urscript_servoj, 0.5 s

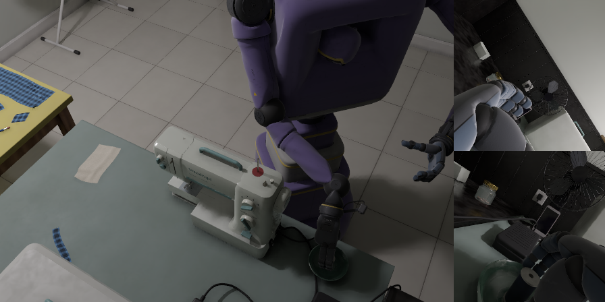R joints 29 -1 -30 57 133 57 -86, 603 -182 793, 39 -9 -92, 69 -63 36, 45, tips 17 10 105, 26 70 107, 7 70 107. L joints 45 41 -75 90 27 25 125, 490 65 1014, -12 -98 17, -99 14 9, 83, tips 17 11 104, 26 -92 107, 7 -92 107. Torso joints 413. Camera 1028 -543 1897, -62 13 -78, 25 97 -4
servoj([0.5100, -0.0192, -0.5283, 0.9891, 2.3138, 1.0018, -1.5063]) # right
rq_move(117) # right
set_thumb([0.017, 0.010, 0.105]) # right
set_index([0.026, 0.070, 0.107]) # right
set_middle([0.007, 0.070, 0.107]) # right
servoj([0.7838, 0.7098, -1.3010, 1.5628, 0.4758, 0.4295, 2.1870]) # left
rq_move(0) # left
set_thumb([0.017, 0.011, 0.104]) # left
set_index([0.026, -0.092, 0.107]) # left
set_middle([0.007, -0.092, 0.107]) # left
set_torso([0.413])

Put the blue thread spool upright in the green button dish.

servoj([0.4692, -0.0013, -0.4911, 1.2630, 2.3953, 1.1423, -1.7173]) # right
set_thumb([0.017, 0.010, 0.106]) # right
set_middle([0.007, 0.071, 0.106]) # right
